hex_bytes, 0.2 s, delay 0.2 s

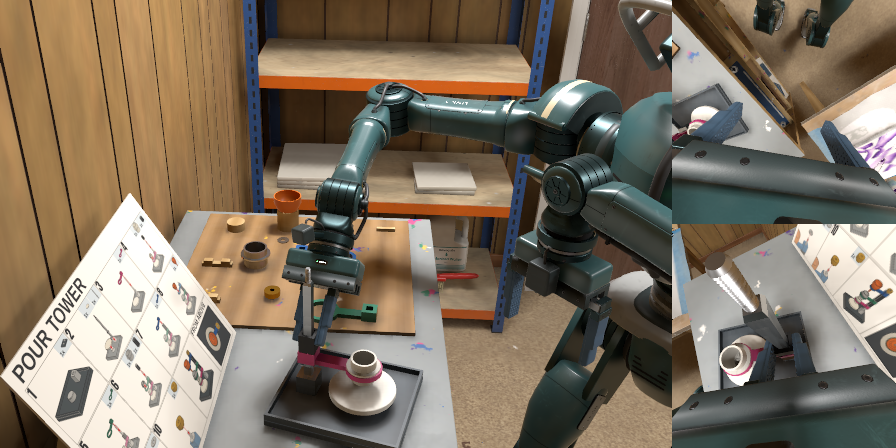R -31 644 823, -21 75 -63, -95 0 31, 23. L 279 556 726, 0 100 0, 60 0 -80, 110. Base. Camera 754, 1 49 87, 100 -1 0

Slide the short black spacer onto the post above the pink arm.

800800800800800800A7E800800800800800800000800800800
